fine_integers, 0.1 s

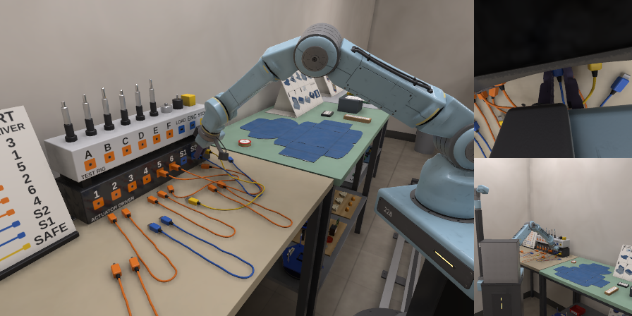R 651 -409 919, 34 -36 -87, -72 -69 0, 15. Base. Camera 732 525 1325, -20 -89 -41, -98 22 1
65096,-40940,91883,26249,-11265,7009,1464,0,0,0

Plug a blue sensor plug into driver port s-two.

65099,-40846,91896,26289,-11210,7020,0,3,9,5
